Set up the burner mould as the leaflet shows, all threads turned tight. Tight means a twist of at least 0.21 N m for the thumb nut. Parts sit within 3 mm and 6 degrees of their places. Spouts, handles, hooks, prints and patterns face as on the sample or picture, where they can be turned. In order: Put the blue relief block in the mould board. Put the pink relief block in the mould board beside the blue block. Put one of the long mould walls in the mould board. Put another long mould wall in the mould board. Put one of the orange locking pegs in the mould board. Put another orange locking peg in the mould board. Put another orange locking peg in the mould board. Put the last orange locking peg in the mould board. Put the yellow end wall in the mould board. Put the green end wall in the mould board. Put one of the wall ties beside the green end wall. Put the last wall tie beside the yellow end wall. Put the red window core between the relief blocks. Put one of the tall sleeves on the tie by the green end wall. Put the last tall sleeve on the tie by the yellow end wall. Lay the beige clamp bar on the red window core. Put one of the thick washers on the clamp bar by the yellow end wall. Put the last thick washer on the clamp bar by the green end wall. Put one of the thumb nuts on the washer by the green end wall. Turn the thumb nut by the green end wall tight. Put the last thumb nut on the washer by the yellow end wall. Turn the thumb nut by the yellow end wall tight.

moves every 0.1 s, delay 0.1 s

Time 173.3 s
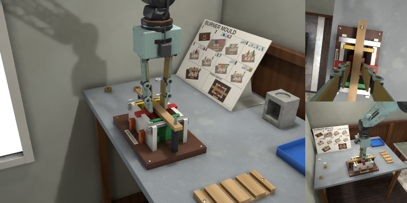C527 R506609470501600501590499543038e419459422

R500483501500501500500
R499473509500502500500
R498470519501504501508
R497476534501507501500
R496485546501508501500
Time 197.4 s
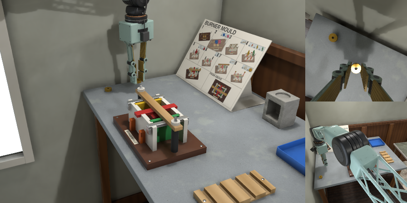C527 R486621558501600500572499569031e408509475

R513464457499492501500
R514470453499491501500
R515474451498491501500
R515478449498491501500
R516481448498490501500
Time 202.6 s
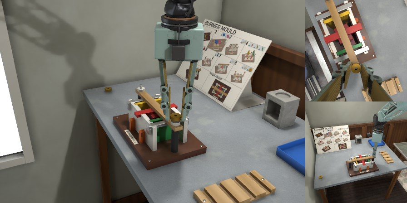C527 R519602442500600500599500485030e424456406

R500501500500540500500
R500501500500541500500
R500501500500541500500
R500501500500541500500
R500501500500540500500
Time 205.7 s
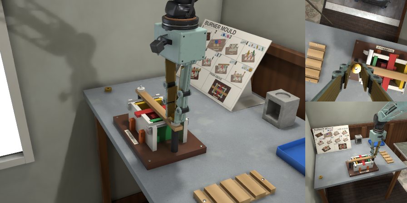C527 R519602442500600500448500585030e425457405

hold
hold
R500500500500490500500
R500500500500474500500
R500500500500463500500
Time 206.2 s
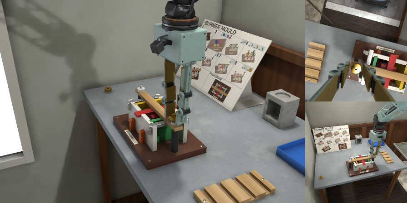C527 R519602442500600500444500583043e425457406

R500500500500459500500
R500500500500459500500
R500501500500459500500
R500501500500458500500
R500500500500458500500
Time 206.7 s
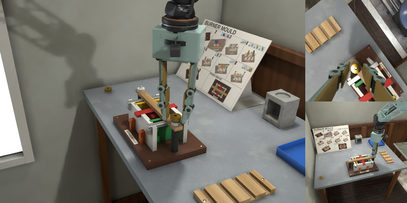C527 R519602442500600500403500525043e425457406

R500500500500459500500
R500500500500459500500
R500501500500459500500
R500500500500459500500
R500500500500459500500
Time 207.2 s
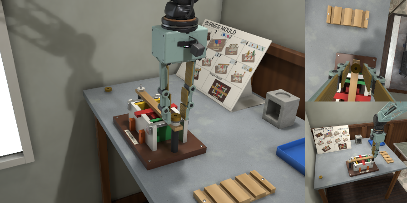C527 R519603442500600500413500451043e425457406

R500500500500458500500
R500501500500458500500
R500500500500459500500
R501501500500459500500
R500500500500459500500
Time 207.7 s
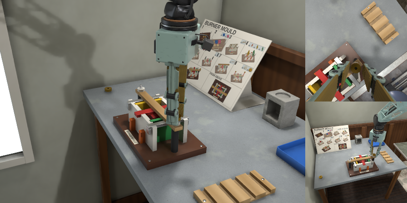C527 R519603442500600500470500404043e425457406

R500500500500459500500
R500500501500459500500
R500501501500458500500
R500501500500458500500
R500500500500459500500
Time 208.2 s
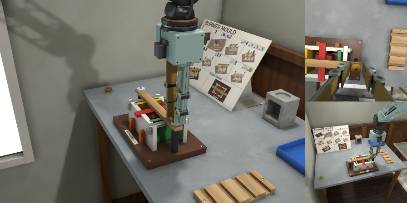C527 R519603442500600500544500410043e425457406

R500500500500459500500
R500501500500459500500
R500500500500459500500
R501500500500459500500
R500500500500458500500
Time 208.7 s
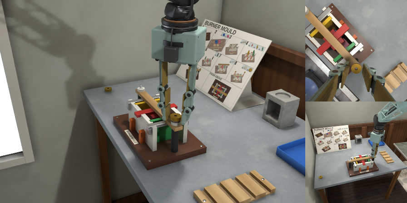C527 R519603442500600500594500465043e425457406

R500500500500459500500
R500500500500459500500
R500500500500459500500
R500501500500459500500
R500500500500459500500
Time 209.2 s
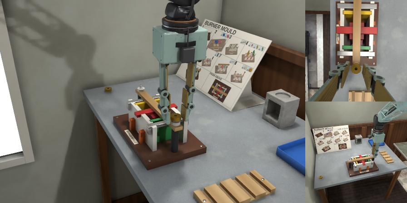C527 R519603442500600500592500539043e425457406

R500500500500459500500
R500500500500467500500
R500500500500484500500
R500500500500496500500
R500500500
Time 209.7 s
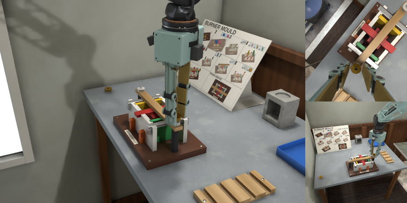C527 R519603442500600500553500585043e425457406

R500500500500501500475
hold
R500500500500500500500
hold
hold
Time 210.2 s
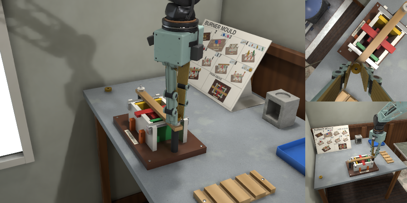C527 R519603442500600500554500584031e425457406

hold
R500500500500509500500
R500500500500525500500
R500500500500537500500
R500500500500541500500
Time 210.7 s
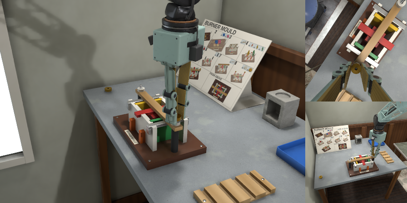C527 R519603442500600500567500575030e425457406

R500500500500542500500
R500500500500542500500
R500500500500541500500
R500500500500541500500
R500500500500541500500
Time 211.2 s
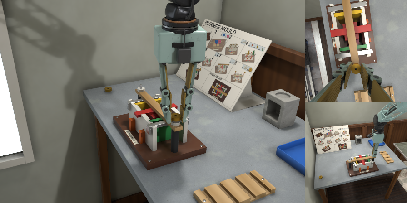C527 R519603442500600500600500509030e425457406

R500500500500542500500
R500500500500542500500
R500500500500542500500
R500500500500541500500
R500500500500541500500
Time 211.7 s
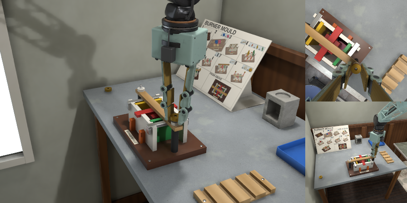C527 R520603442500600500578500437030e425457406

R500500500500541500500
R500500500500541500500
R500500500500541500500
R500500500500542500500
R500500500500542500500
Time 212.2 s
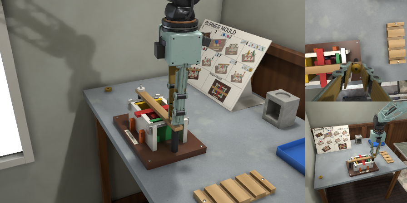C527 R520603442500600500514500401030e425457406

R500500500500541500500
R500500500500541500500
R500500500500541501500
R500500500500542501500
R500500500500542500500
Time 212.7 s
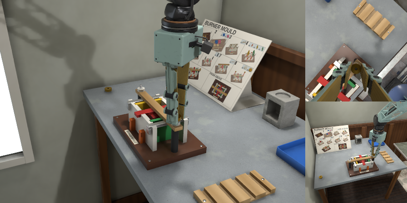C527 R520603442500600500442500419030e425457406

R500500500500542499500
R500500501500541500500
R500500501500541500500
R500500500500541500500
R500500500500541500500
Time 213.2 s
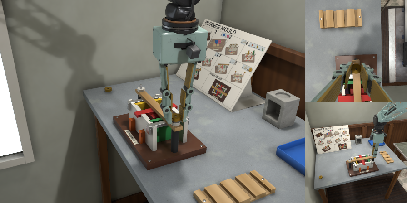C527 R519603442500600500402500481029e425457406

R500500500500541500500
R500500500500542500500
R500500500500542500500
R500500500500541500500
R500500500500541500500
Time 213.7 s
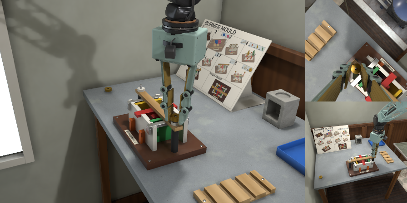C527 R519603442500600500416500554028e425457406

R500500500500532500500
R500500500500516500500
hold
hold
R500500500500500500514
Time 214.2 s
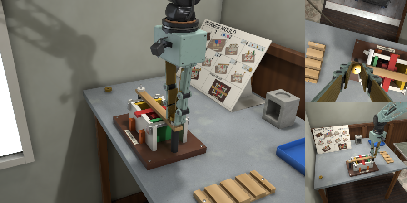C527 R520603442500600500447500585028e425457406

hold
hold
hold
R500500500500497500500
R500500500500483500500
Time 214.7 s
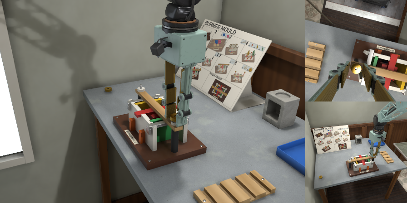C527 R520603442500600500447500585043e425457406

R500500500500468500500
R500500500500460500500
R500500500500459500500
R500500500500459500500
R500500500500458500500
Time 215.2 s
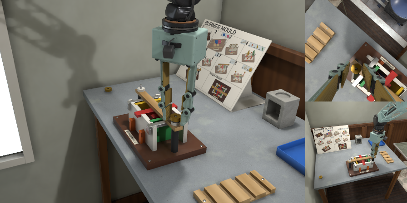C527 R520603442500600500411500546043e425457406

R500500500500459500500
R500500500500459500500
R500500500500459500500
R500500500500459500500
R500500500500459500500
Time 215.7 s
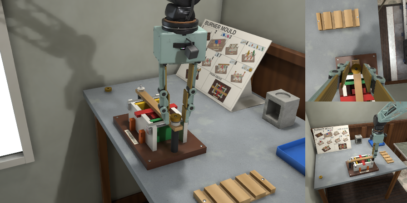C527 R520603442500600500404500472043e425457406

R500500500500458500500
R500500500500458500500
R500500500500459500500
R500500500500459500500
R500500500500459500500
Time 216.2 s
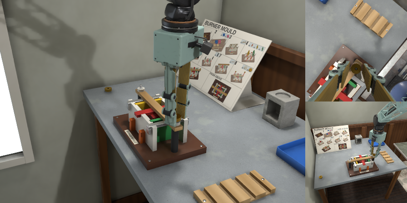C527 R519603442500600500450500414043e425457406

R500500500500459500500
R500500500500459500500
R500500500500458500500
R500500500500458500500
R500500500500459500500
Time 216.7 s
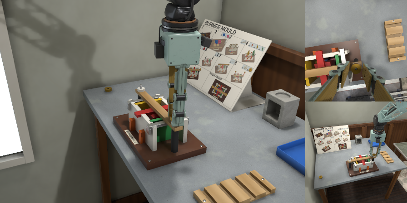C527 R519603442500600500523500403043e425457406

R500500500500459500500
R500500500500459500500
R500500500500459500500
R500500500500458500500
R500500500500459500500
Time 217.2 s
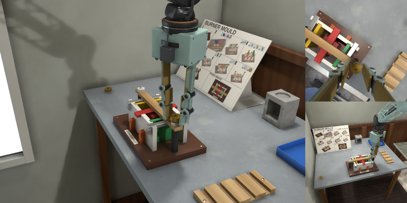C527 R519603442500600500583500445043e425457406

R500500500500459500500
R500500500500459500500
R500500500500459500500
R500500500500459500500
R500500500500459500500
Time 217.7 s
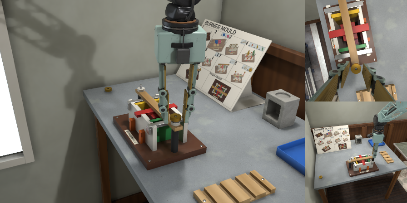C527 R519603442500600500598500518043e425457406

R500500500500459500500
R500500500500458500500
R500500500500461500500
R500500500500476500500
R500500500500491500500
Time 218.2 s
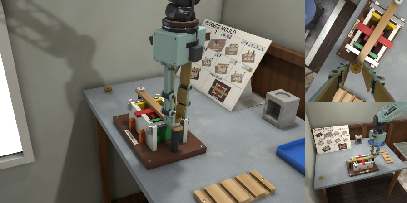C527 R519603442500600500560500580043e425458406

hold
R500500500500501500475
hold
hold
hold
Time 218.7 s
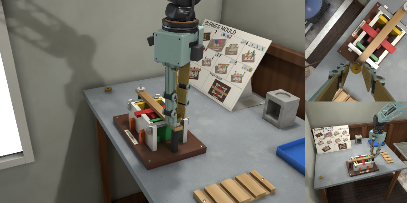C527 R519603442500600500554500584041e425458406

hold
hold
R500500500500502500500
R500500500500516500500
R500500500500532500500
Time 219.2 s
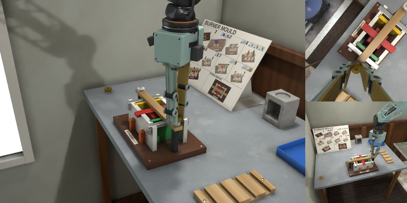C527 R519603442500600500555500584030e425458406

R500500500500541500500
R500500500500542500500
R500500500500541500500
R500500500500541500500
R500500500500541500500
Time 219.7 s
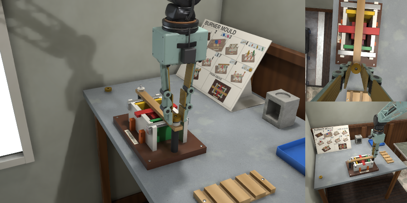C527 R519604442500600500595500531030e425457406

R500500500500541500500
R500500500500542500500
R500500500500542500500
R500500500500542500500
R500500500500541500500
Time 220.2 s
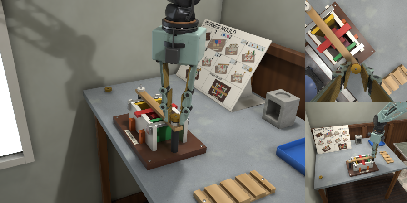C527 R519604442500600500590500456030e425457406

R500500500500541500500
R500500500500541500500
R500500500499542500500
R500500500500542500500
R500500500500541500500
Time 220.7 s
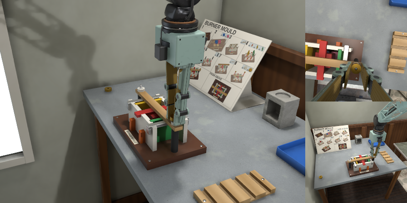C527 R519604442500600500535500406030e425457406

R500500500500541500500
R500500500500541500500
R500500500500541500500
R500500500500542500500
R500500500500542500500
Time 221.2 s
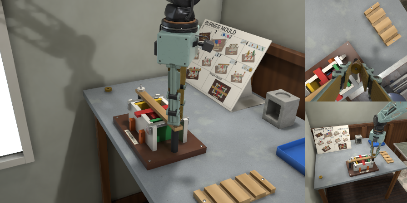C527 R519604442500600500462500408030e425457406

R500500500500541500500
R500500500500541500500
R500500500500541500500
R500500500500542500500
R500500500500542500500
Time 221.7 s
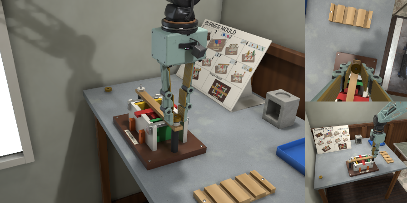C527 R519604442500600500409500459030e425457406

R500500500500541500500
R500500500500541500500
R500500500500541500500
R500500500500542500500
R500500500500541500500
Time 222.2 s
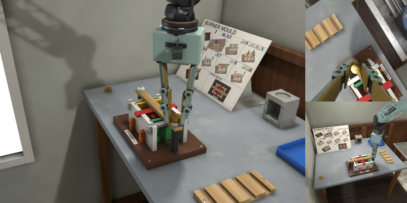C527 R519604442500600500406500534030e425457406

R500500500500541500500
R500500500500538500500
R500500500500525500500
hold
hold
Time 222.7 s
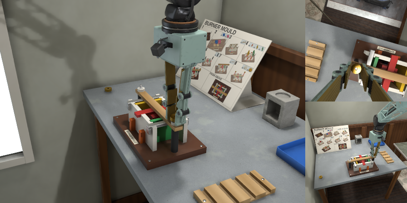C527 R519604442500600500446500584030e425457406

hold
R500500500500500500512
hold
hold
hold
R500500500500491500500
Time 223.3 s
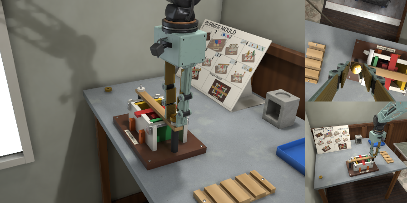C527 R519604442500600500447500585043e425457406

R500500500500475500500
R500500500500463500500
R500500500500459500500
R500500500500458500500
R500500500500458500500
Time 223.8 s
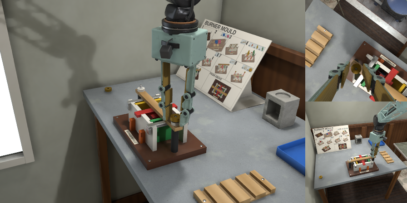C527 R519604442500600500415500553043e425457406

R500500500500458500500
R500500500500459500500
R500500500500459500500
R500500500500459500500
R500500500500459500500
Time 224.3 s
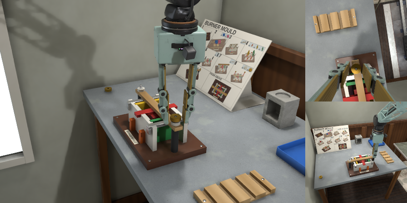C527 R519604442500600500402500479043e425457406

R500500500500459500500
R500500500500459500500
R500500500500459500500
R500500500500458500500
R500500500500458500500
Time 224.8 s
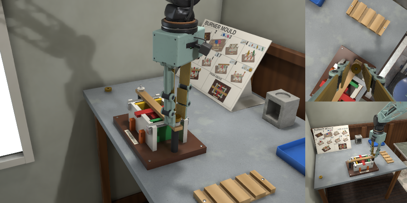C527 R519604442500600500443500418043e425457406

R500500500500459500500
R500500500500459500500
R500500500499459500500
R500500500499458500500
R500500500500458500500
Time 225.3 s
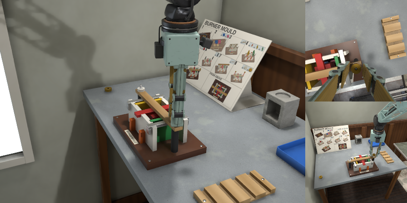C527 R519604442500600500515500401043e425457406

R500500500500459500500
R500500500500459500500
R500500501500459500500
R500500500500459500500
R500500500500459500500
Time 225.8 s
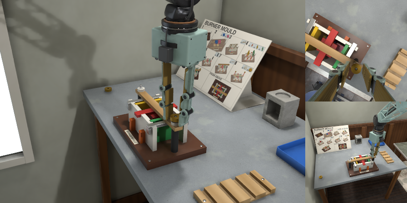C527 R519604442500600500579500439043e425457406

R500500500500458500500
R500500500500458500500
R500500500500459500500
R500500500500459500500
R500500500500459500500
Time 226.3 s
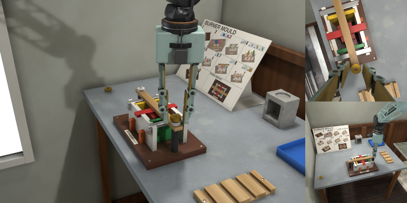C527 R519604442500600500599500510043e425457406

R500500500500459500500
R500500500500458500500
R500500500500459500500
R500500500500468500500
R500500500500484500500
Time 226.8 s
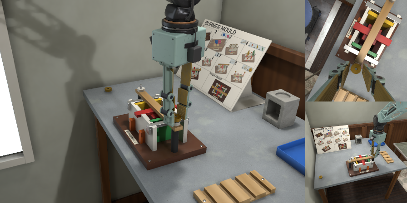C527 R519604442500600500565500576043e425457406

hold
hold
R500500500500500500475
R500500500500500500500
hold
